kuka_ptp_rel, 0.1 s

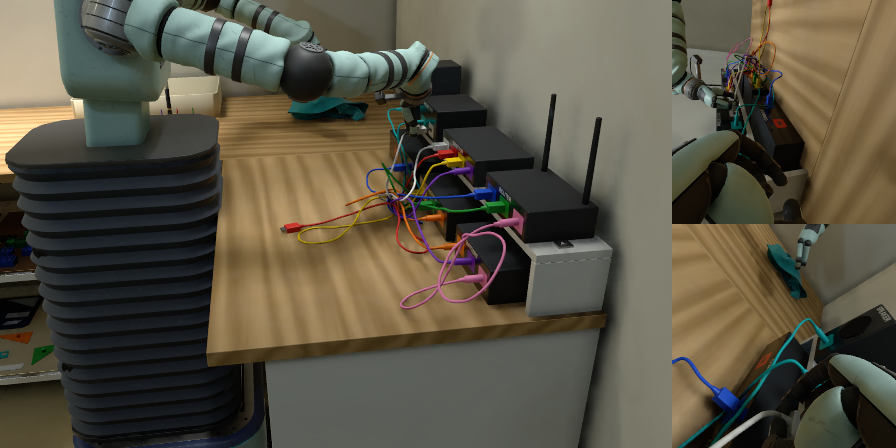R joints 72 31 -62 61 113 -62 -36, 597 -32 117, 14 2 -99, 12 99 3, 0, tips 14 30 90, 16 43 92, 6 38 52. L joints 39 84 -55 100 131 -27 -97, 508 347 118, 61 5 -79, -9 100 0, 8, tips 14 -25 90, 15 -54 92, 6 -37 62. Torso joints 266. Base. Camera 258 -1318 531, 12 90 -43, 99 -14 -2

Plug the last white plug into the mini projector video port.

R: PTP_REL {A1 0.49, A2 -0.62, A3 -0.17, A4 -1.41, A5 0.95, A6 -1.24, A7 0.63}
L: GRIP(7.4)
